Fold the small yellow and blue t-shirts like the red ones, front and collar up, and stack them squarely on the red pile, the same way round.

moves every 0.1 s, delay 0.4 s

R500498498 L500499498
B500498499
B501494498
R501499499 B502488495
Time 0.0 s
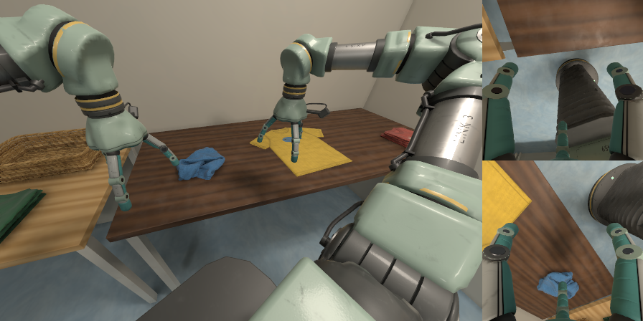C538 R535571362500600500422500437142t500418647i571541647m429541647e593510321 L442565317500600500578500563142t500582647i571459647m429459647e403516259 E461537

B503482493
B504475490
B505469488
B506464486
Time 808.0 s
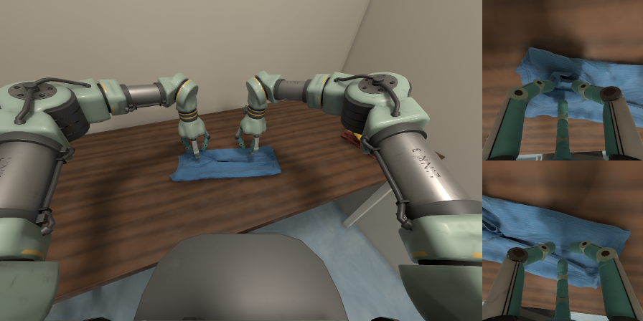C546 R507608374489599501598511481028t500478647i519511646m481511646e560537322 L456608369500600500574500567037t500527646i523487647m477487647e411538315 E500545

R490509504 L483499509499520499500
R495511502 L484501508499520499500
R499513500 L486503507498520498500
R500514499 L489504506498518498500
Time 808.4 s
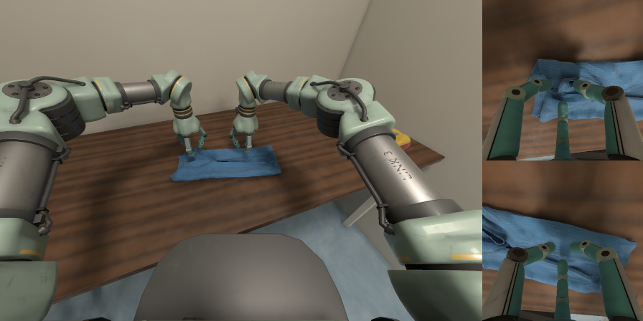C546 R501610378494600499598506481028t500478647i519511646m481511646e545542322 L451607372500600500585500552039t500528646i524486647m476486647e410537314 E500545

R501512499500500500500 L491505505498516498500
R501510498 L494504503499512499500
R501507498 L496502502500509499500
hold
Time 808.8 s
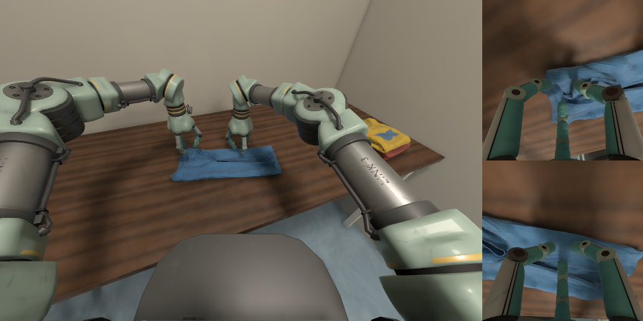C546 R499614379496600499598503481028t500478647i519511646m481511646e541545322 L446608375502600498594499534039t500528646i524486647m476486647e410538314 E500545

Ri500500501 L500499499
Rm500500501
Rt500499500
hold
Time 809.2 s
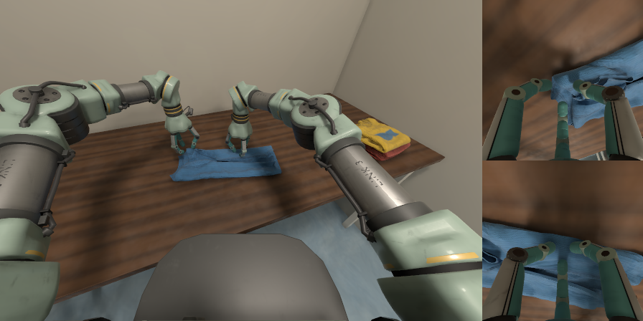C546 R498618380496600499598503481028t500478647i519511646m481511646e540548322 L443610376503600496598498518039t500528646i524486647m476486647e411540315 E500545

Ri501501501 L501499499
L500502499
Rm500501500 L500507500
Ri502501501 L499512500
L499515501
L499516501
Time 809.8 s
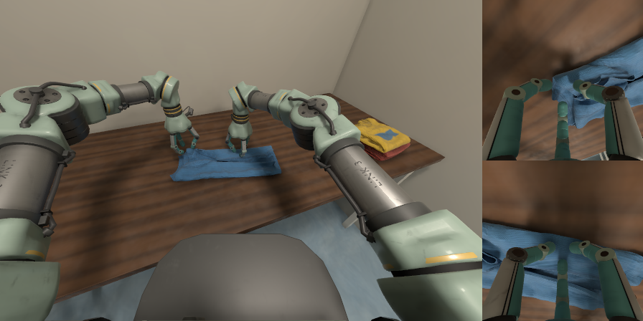C545 R498618380497600499598503481028t500478647i518511647m481511647e540548322 L443610377504600496599497516039t500528646i524486647m476486647e411540315 E500545

L500516501
L500513500
hold
Ri503501500
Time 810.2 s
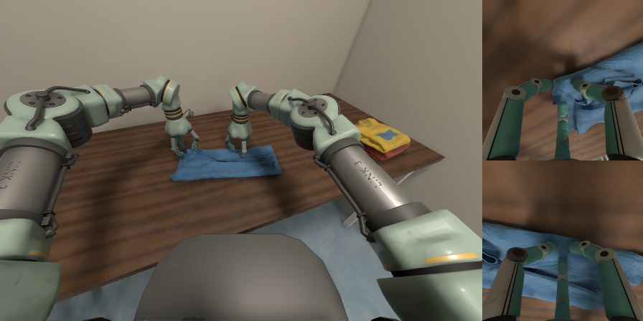C545 R498618380497600499598503481028t500478647i518511647m481511647e540548322 L442615377504600496599497516039t500528646i524486647m476486647e411543316 E500545

Lt500501501
hold
Ri502501501
hold
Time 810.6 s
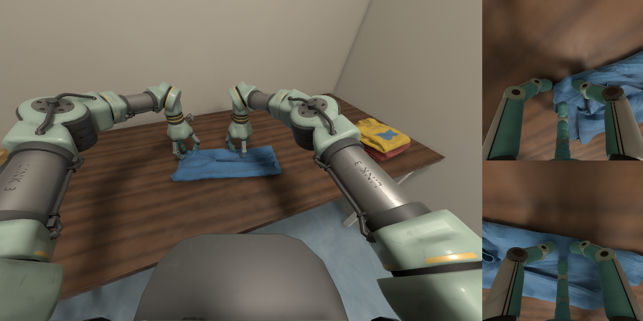C545 R498618380496600499598503481028t500478647i519511646m481511647e540548322 L442618378504600496599497516039t500527646i524486647m476486647e411546316 E500545

Lt500496500i495503500m505503500
Lt500495500
Li495503500m505503500
Lt500495500i495503500m505503500
Lt500495500i495503500m505503500
Ri502501501 Lt500495500i495503500m505503500
Ri502501502 Lt500495500i495503500m505503500
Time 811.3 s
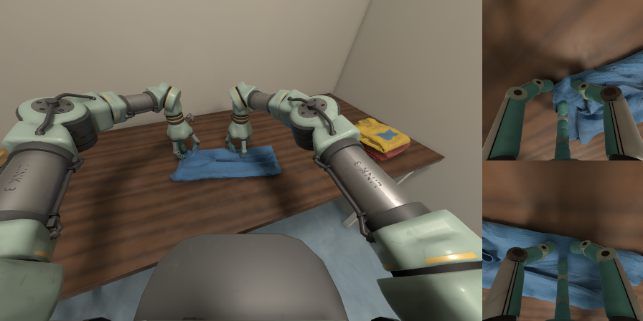C545 R498618380496600499598503481028t500478647i519511646m481511647e539548322 L442618378504600497599497516031t500524647i520488647m480488647e411546316 E500545

Lt500495500i494503500m505503500
Lt500494499i494503499m506503499
Lt500500499i494504499m506503499
Li494504499m506503499
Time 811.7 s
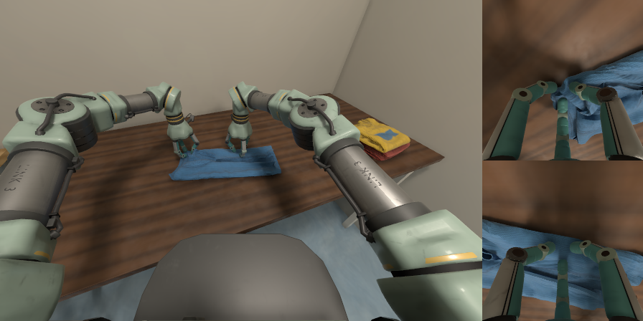C545 R498618380496600499598503481028t500478647i519511646m481511647e539548322 L442618378504600497599497516021t500520647i515491647m485491647e411546316 E500545

Lt500501500i494504499m505503499
Li494504499m506503499
Ri503501501 Li493504499m506503499
Rm499500501 Li496502498m503501498
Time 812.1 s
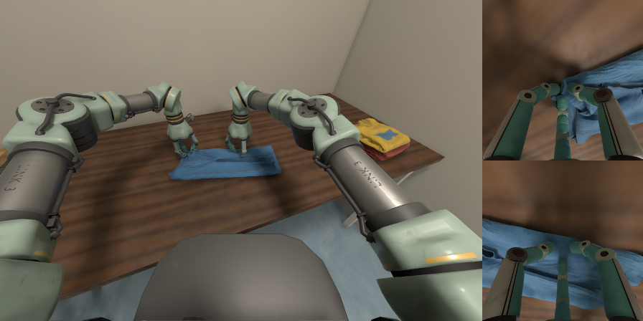C545 R498618380496600499598503481028t500478647i519511647m481511647e539548322 L442618378504600497599497516012t500517647i511493647m489494647e411546316 E500545

Lt500487494i481510487m518510488
Lt500475486i468518472m532517473
Lt500469479i461521460m539521461
Lt500473482i461519462m538519463
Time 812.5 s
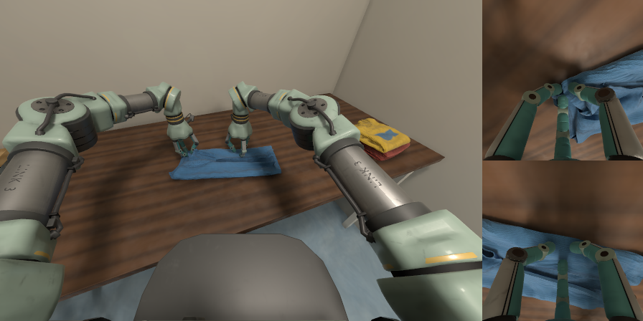C545 R498618380497600499598503481028t500478647i519511647m481511647e540548322 L442618378504600497599497516010t500519647i509496649m490496648e411545316 E500545

Rm499500500
L501500498
Rm499501500 L501500497
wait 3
Ri504501500 L501500497
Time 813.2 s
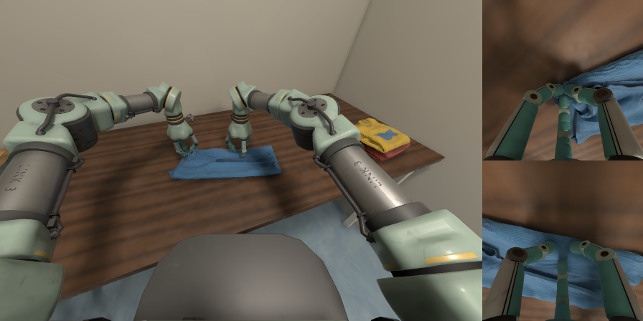C545 R498618380497600499598503481028t500478647i519511647m481511647e540548322 L442619378504600496599497516003t500513644i507499647m492499646e411546316 E500545

hold
hold
Ri503501501
L502500497
hold
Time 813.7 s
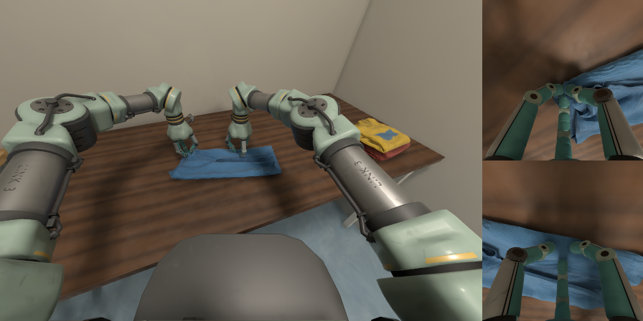C545 R498618380497600499598503481028t500478647i519511646m481511647e540548322 L442619377504600497599497516003t500513644i507499647m492499646e411546316 E500545

Ri502501502
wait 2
Ri502501501 L500498498
Rt500501500 L499497497
Ri502501501 L496496497
L494495497
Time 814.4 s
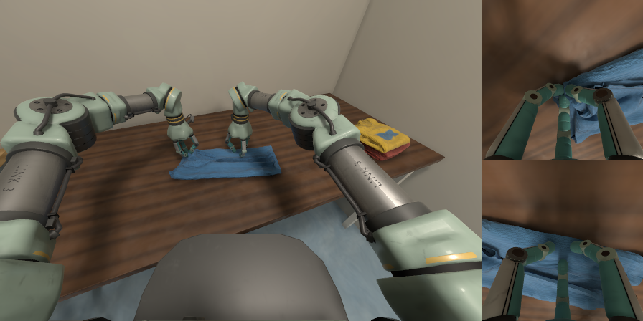C545 R498618380496600499598503481029t500478647i520511647m481511647e540548322 L442619377504600497599497516003t500513644i507499647m492499646e411545316 E500545

L491495497
Rt500499500m499500500 L490496497
Ri502501501m500500501 L490497498
Rm500500501 L491498498
Rm500501500 L494498498
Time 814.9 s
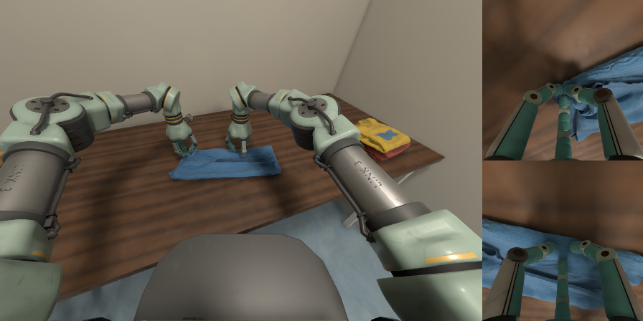C545 R498618380496600499598503481028t500479647i519511647m481511647e540548322 L441618377504600496599497516003t500513644i507499647m492499646e409545315 E500545

Rm500501500 L496498498
hold
Rt500501500i501501501
L499499499
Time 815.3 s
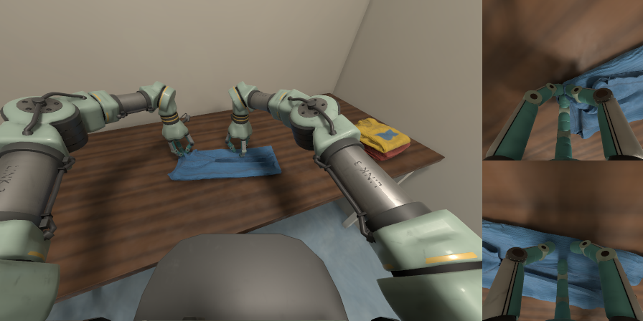C545 R498618380496600499598503481029t500477647i519511647m481511647e540548322 L437617376504600496599497516003t500513644i507499647m492499646e407544314 E500545

hold
hold
hold
hold
Rm499502500
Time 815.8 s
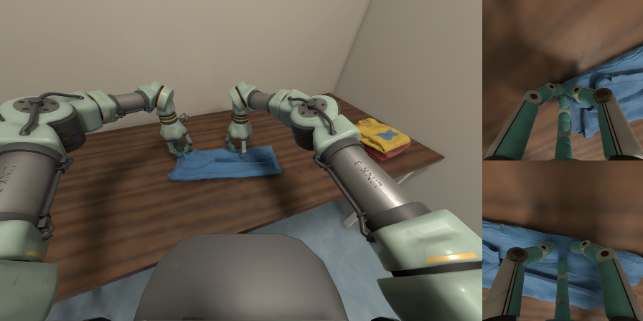C546 R498618380496600499598503481028t500478647i519511647m481510647e540548322 L436617376504600496599497516003t500513644i507499647m492499646e407544314 E500545

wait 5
Rt500501500
hold
Rm500501501
hold
hold
R502496497i502501501
R501491496
R499484494t500500499
R496478490i500501500 L501498498
R490479484501500501500t500499500i499500499m500499500
R485484478
R480490475501500501500
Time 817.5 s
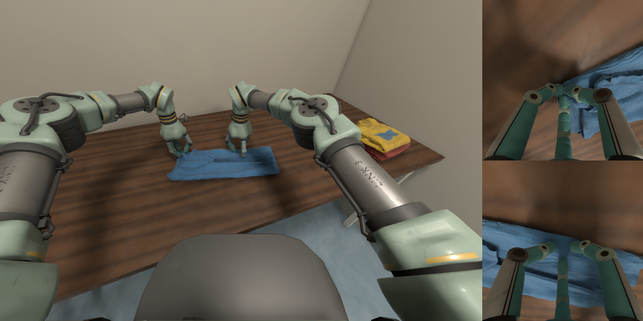C546 R498617380497600499598503481029t500479647i520511647m481512647e540546322 L436617376503600496599497516003t500513644i507499647m492499646e407544314 E500545

R478493474501500501500
R477494474501500501500
R477495474501500501500
R476495475501500501500
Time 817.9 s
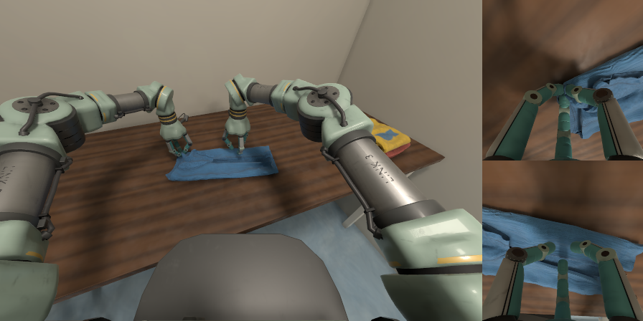C546 R494611375496600500598504481029t500478646i519511647m481511647e543540322 L436617376503600496599497516003t500513644i507499647m492499646e407544314 E500545

R476497475501500501500
R475499475501500501500
R475500476
R475501476
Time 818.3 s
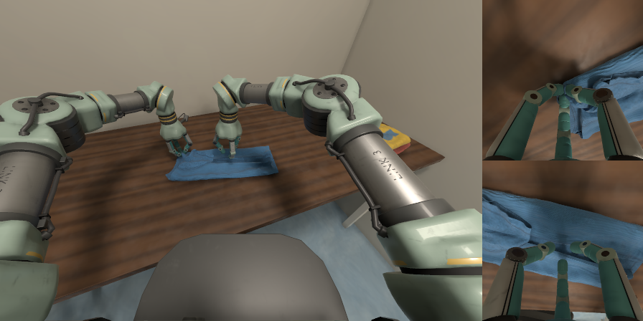C546 R486609366495600501598505481029t500478647i519511647m481511647e543537321 L436617376504600496599497516003t500513644i507499647m492499646e407544314 E500545

R475502477501500501500
R475504478
R476507479501500500500
R481512484501500500500
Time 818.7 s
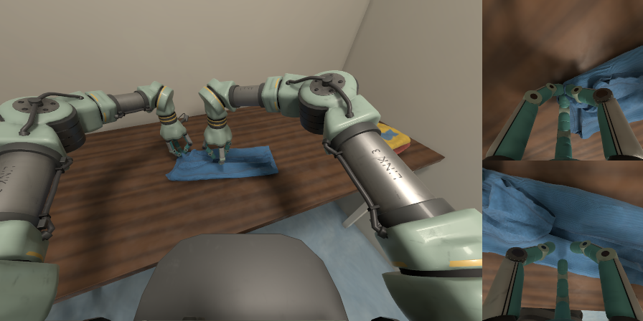C546 R477609358494600502598506481029t500478647i519511647m481511647e539536320 L436617376503600496599497516003t500513644i507499647m492499646e407544314 E500545

R487517489
R494517495
R498514497
R500508499
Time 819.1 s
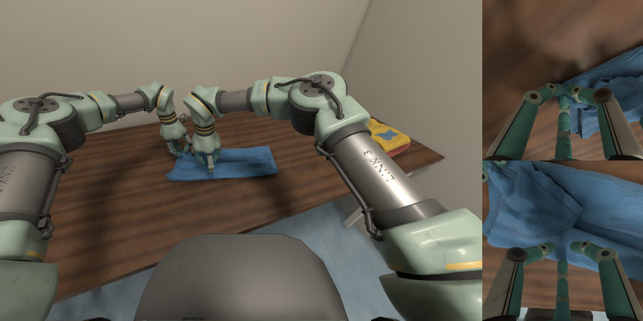C546 R468611351494600503598506481029t500478647i519511647m481511647e533537319 L436617376503600496599497516003t500513644i507499647m492499646e407544314 E500545

hold
hold
hold
Rm500500499
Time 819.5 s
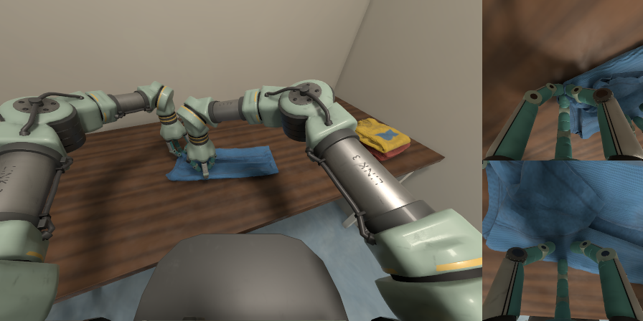C546 R465616350494600504598507481029t500478647i519511647m481511647e532540319 L436617376504600496599497516003t500513644i507499647m492499646e407544314 E500545

hold
R502499498
hold
hold
Rm499501501
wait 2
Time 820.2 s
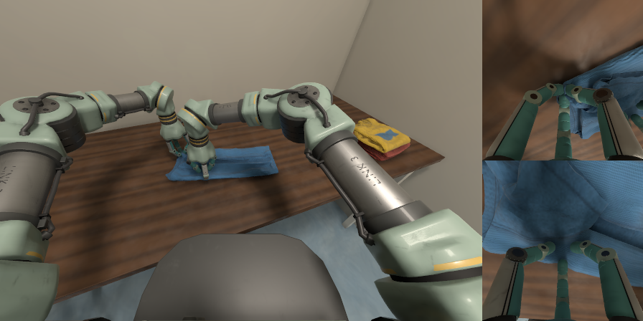C546 R465618350494600504598507481028t500478647i519511647m482511646e532541320 L436617376504600496599497516003t500513644i507499647m492499646e407544314 E500545

R502499497500499500500 L500498495500499500500
R503499494500498500500 L500498491499498500500
R504499490500496500500 L500498486499496500500
R505499487500495500500 L500499482499495500500
R506499484500494500500m499500501 L500499478499494499500
R506499483500494500500 L500499476499494499500
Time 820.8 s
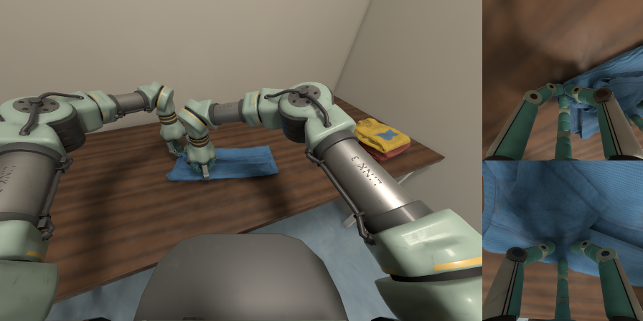C546 R466618349494600503598507482029t500478647i519511647m481511646e532541320 L436617375504600496599497517003t500513644i507499647m492499646e406544313 E500545

R507499483500493500500 L501498475499494499500
R507499483500493500500m498501501 L502498476499494499500
R507499483500493500500 L502498476499493499500
R507499482500493500500 L503499476499493499500
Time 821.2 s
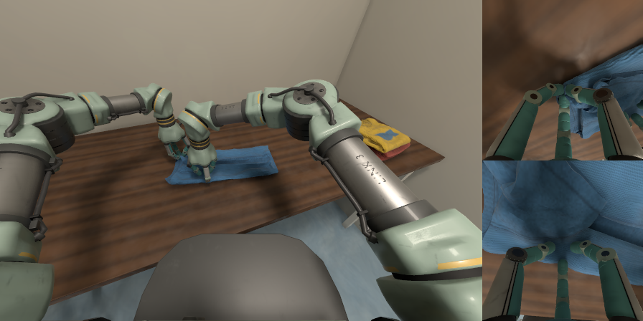C546 R467618345494600503599506488028t500478647i519511647m481511647e535539320 L436617370504600495597497523003t500513644i507499647m492499646e400543310 E500545

R508499483500493500500 L503499475498493500500
R508499483500493500500 L504499475498493500500
R509499484500494500500 L504498475498493500500
R509499484500494500500 L504499476499493499500
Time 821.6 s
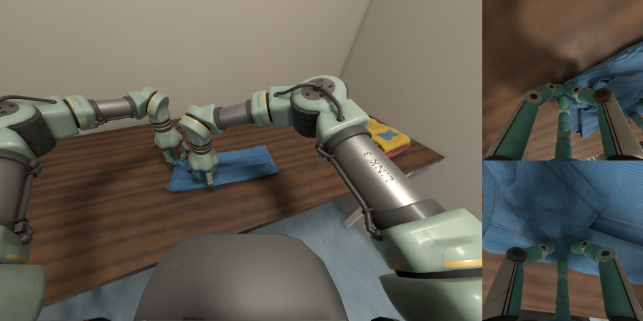C545 R469618340494600503600506496028t500478647i519511647m481511647e538538321 L436617362506600495595496530003t500513644i507499647m492499646e394543306 E500545

R509499486500494500500m497501500 L504499478499494499500
R507499487500495500500 L504499481499495499500
R506499490500496500500 L503499486
R505499493 L503498490499498500500
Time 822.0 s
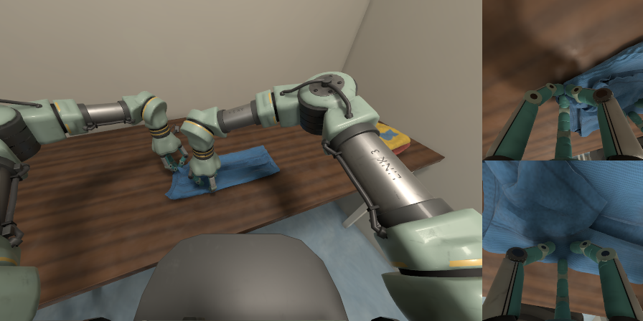C545 R471618334494600502600506504028t500478647i519511647m481511647e542536321 L437617353507600493592496538003t500513644i507499647m492499646e390543303 E500545

R503499496500498500500m499501501 L502498494
L502498496500499500500
L501499498
hold
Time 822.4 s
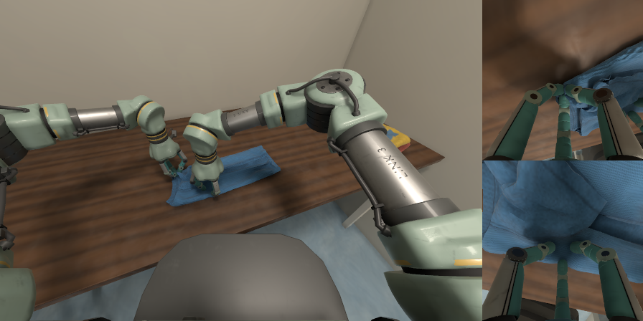C545 R474618331494600502599506510029t500478647i519511647m480511646e544535321 L438617348508599493590496543003t500513644i507499647m492499646e387543301 E500545

hold
hold
hold
R501494498t500497500i502501500m497503500
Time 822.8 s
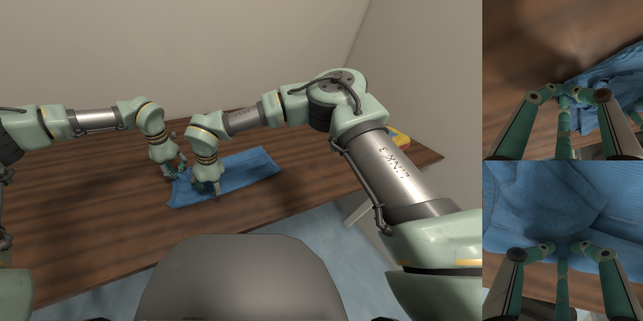C545 R474618330494600502599506511029t500478647i519511646m481511647e544535321 L438617347508599493590496544003t500513644i507499647m492499646e387543301 E500545

R501488498t500494500i505503500m493505500
R499482497500502501500t500495500m492505500
R497479495500504501500m496502500
R494482492501509501500m500499500
R490487490502514501500
R485491487502518501500m502499500
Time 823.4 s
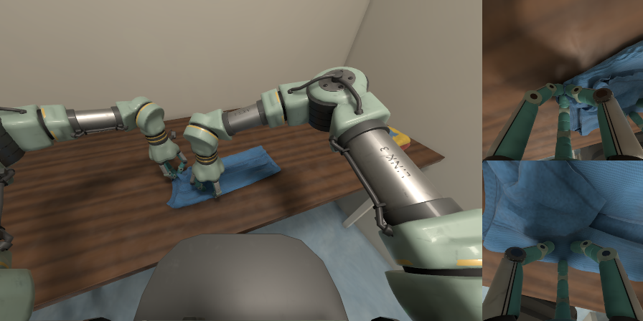C545 R474615330494600502599506511037t500474647i522513646m477514647e544533321 L438617347508599493590496544003t500513644i507499647m492499646e387543301 E500545

R481493485502520502500
R478494484502520502500
R477495484502520502500
R476496484502520502500
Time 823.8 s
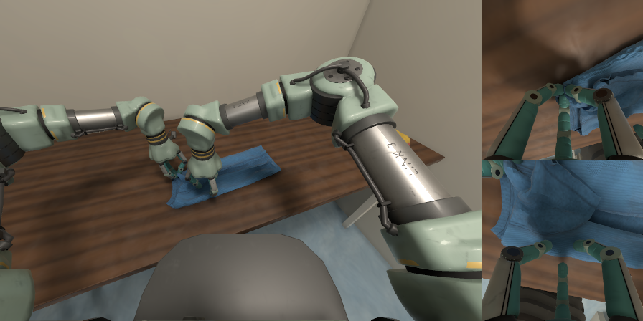C545 R471610328493600504600507499041t500472647i524514647m475514647e542530319 L438617347508599493590496544003t500513644i507499647m492499646e387543301 E500545

R475498484502520502500
R474500484501520502500
R474502485500520502500
R476503487500518501500
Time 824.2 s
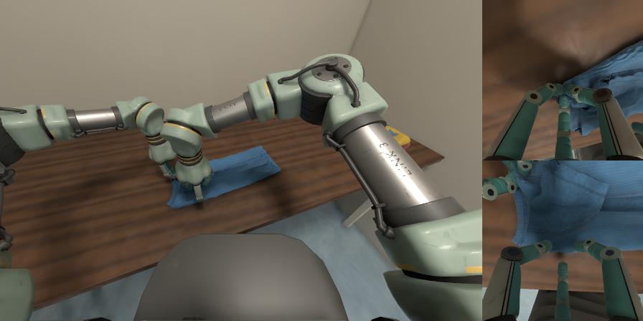C545 R463609323492599508597509476040t500472647i524514647m476514647e534529318 L438617347508599493590496544003t500513644i507499647m492499646e387543301 E500545

R479504489500516501500
R483504491500512501500
R488503493500509501500
hold
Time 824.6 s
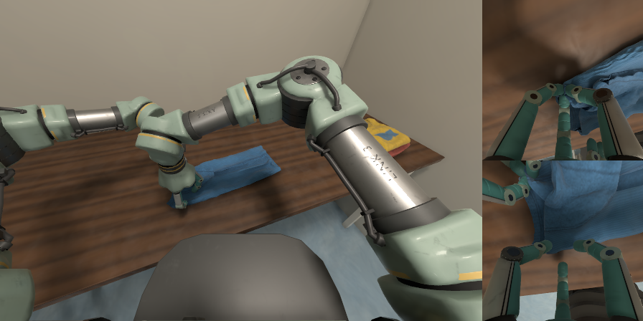C545 R454609318493599511588512453040t500472647i524514647m476514647e525531315 L438617347508599493590496544003t500513644i507499647m492499646e387543301 E500545

hold
hold
hold
R502504499
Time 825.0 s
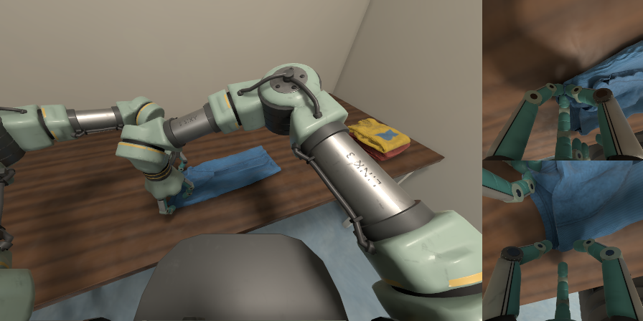C545 R448611315493599512580512441040t500472647i524514647m476514647e520532314 L439617347508599493590496544003t500513644i507499647m492499646e387543301 E500545

R503509500
R504513501
R504514501
R504514501
R503513501
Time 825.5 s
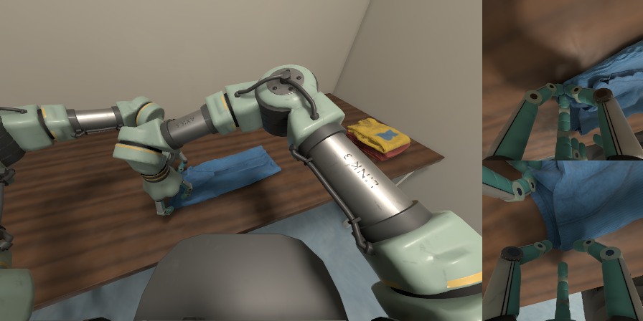C545 R448611315493599512580512441040t500472647i524514647m476514647e519532314 L439617347508599493590496544003t500513644i507499647m492499646e387543301 E500545

R503509500
R502504500
hold
hold
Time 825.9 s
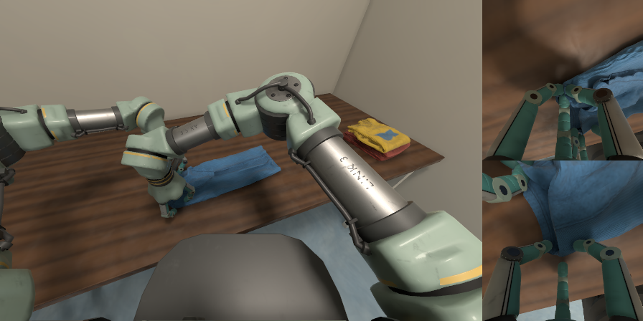C545 R449617316493599512580512441040t500472647i524514647m476514647e520536315 L439617347508599493590496544003t500513644i507499647m492499646e387543301 E500545

Rt500503500i498499501m503499500
Rt500505500i497499501m504498500
Rt500505500i496498500
Rt500505500i496498500m504498500
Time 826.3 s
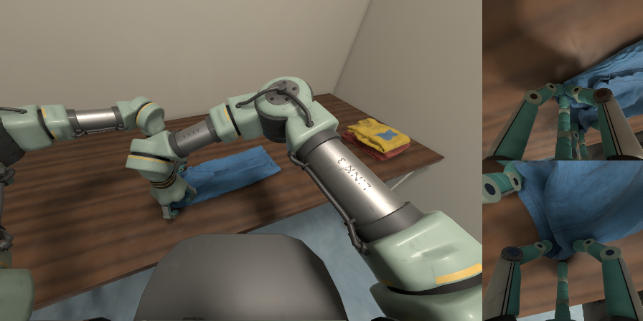C545 R449618316493599512580512441040t500472647i524513646m476514646e520537315 L438617347508599493590496544003t500513644i507499647m492499646e387543301 E500545

R500501499t500505500i496498500m504498500
Rt500505500m504498500
Rt500505500i497499501m504498500
Rt500505500i497499501m504498500
Rt500505500i497499501m504498500
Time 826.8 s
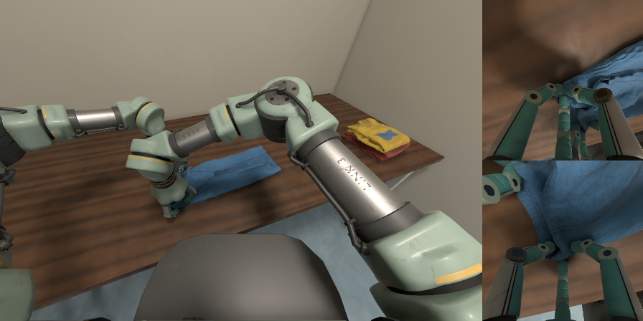C545 R450618316494599512580512441029t500479647i520511646m480511646e520537315 L438617347508599493590496544003t500513644i507499647m492499646e387543301 E500545

Rt500505500i496499500m504497500
Rt500505500i496498500m504497500
Rt500506500m504497500
Rt500506500i496499501m505497500
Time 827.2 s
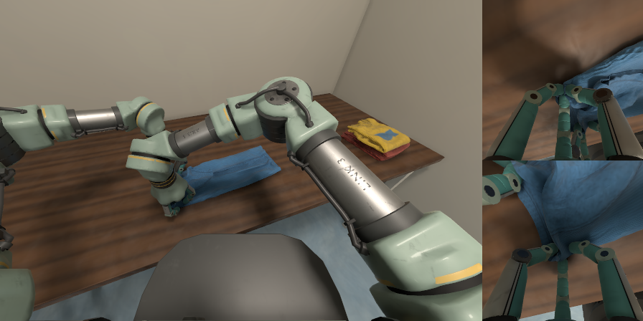C545 R450618316494599512580512441019t500485647i517509646m485509647e520537315 L438617347508599493590496544003t500513644i507499647m492499646e387543301 E500545

Rt500507500i496499501m505497500
Rt500508499i501501500m506497499
Rt500503498m507496499
Rt500506497i498499499m504497498
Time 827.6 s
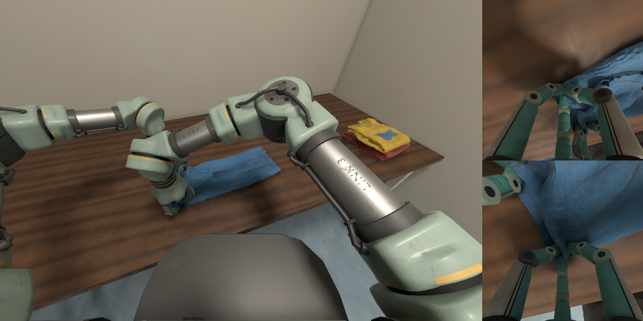C545 R450618316494599512580512441011t500490648i515508646m489506647e520537315 L438617347508599493590496544003t500513644i507499647m492499646e387543301 E500545

Rt500516491i484491492m517489489
Rt500528483i470484480m529482475
Rt500535473i465480468m538476460
Ri467481470m538476461
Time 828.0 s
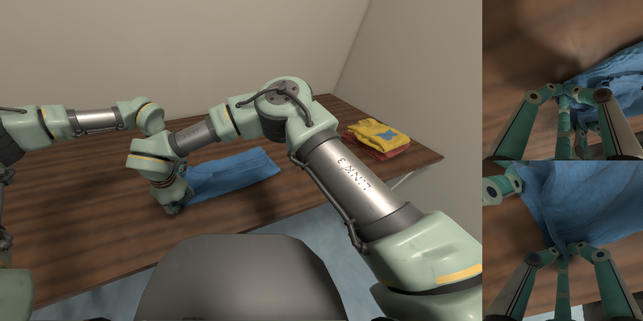C545 R449618316493599512580513441009t500491649i515508646m491506649e520537315 L438617347508599493590496544003t500513644i507499647m492499646e387543301 E500545

hold
hold
hold
R502501499
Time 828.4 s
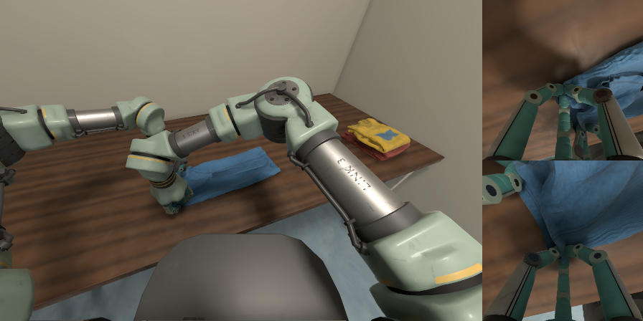C545 R449618316493599512580513441002t500494648i509505644m492507648e520537315 L439617347508599493590496544003t500513644i507499647m492499646e387543301 E500545

hold
R502501500
hold
hold
hold
hold
hold
hold
hold
R502501500
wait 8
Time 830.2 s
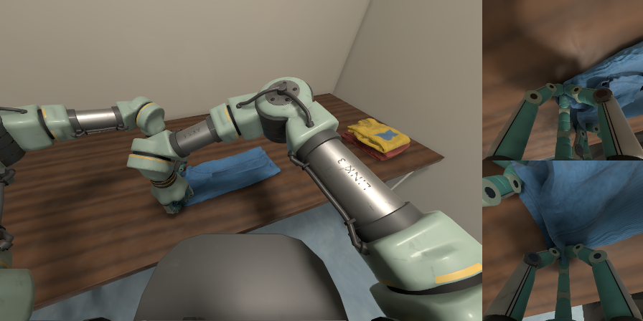C545 R450618317493599512580512441002t500494647i509505644m492508648e520537315 L439617347508599493590496544003t500513644i507499647m492499646e387543301 E500545

R502497500 L501495499
R502492500 L502491500
R504485500 L504485501
R506478500 L506481501
R508474500 L507477502
R510472501 L508475503
R511472502 L510474504
R513472503 L512474505
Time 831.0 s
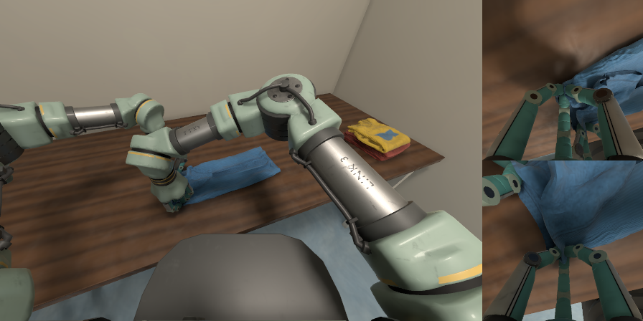C545 R451615317493599512580512441002t500494647i508505644m492508648e521534315 L439614347508599493590496544003t500513644i507499647m492499646e388541301 E500545

R514473503 L514474505
R515474504 L515475506
R515477504 L514477506
R513480503 L513480505
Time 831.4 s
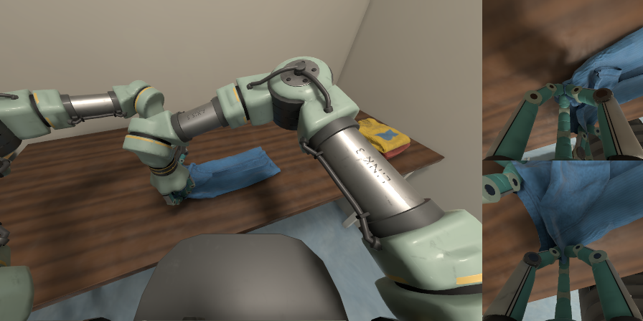C545 R454606318493599512580513441002t500494647i508505644m492508648e526528315 L442606349508599493590496544003t500513644i507499647m492499646e390537302 E500545

R511485502 L510484504
R508490501 L507489502
R505494500 L504493501
hold
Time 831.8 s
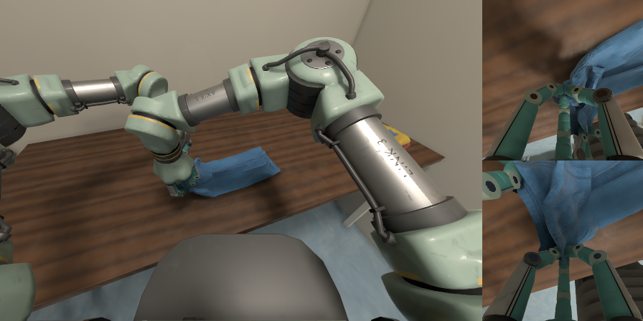C545 R458598319493599512580513441002t500494647i508505644m492508648e530524315 L446599351508599493590496544003t500513644i507499647m492499646e393533304 E500545

hold
hold
hold
hold
